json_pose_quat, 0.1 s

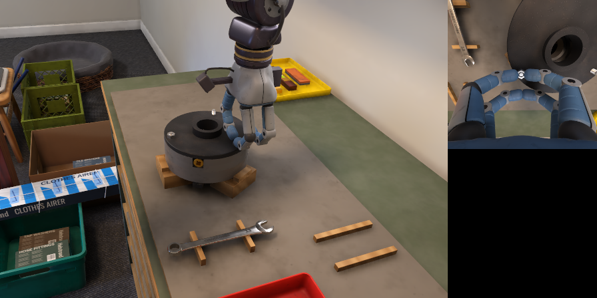R 873 152 105, -1 0 -100, -1 100 0, 7, tips 18 -13 131, 18 11 131, -18 6 130, -18 -6 130. Base. Camera 617 -377 483, 31 77 -56, 94 -35 4
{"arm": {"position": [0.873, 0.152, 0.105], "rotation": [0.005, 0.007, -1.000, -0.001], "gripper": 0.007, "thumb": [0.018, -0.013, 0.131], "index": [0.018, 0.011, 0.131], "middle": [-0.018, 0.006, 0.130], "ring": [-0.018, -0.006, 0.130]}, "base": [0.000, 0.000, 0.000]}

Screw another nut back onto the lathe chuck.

{"arm": {"position": [0.873, 0.151, 0.104], "rotation": [0.004, -0.002, -1.000, -0.001], "gripper": 0.000, "thumb": [0.018, -0.007, 0.128], "index": [0.018, 0.003, 0.126], "middle": [-0.018, -0.001, 0.127], "ring": [-0.018, -0.001, 0.127]}}
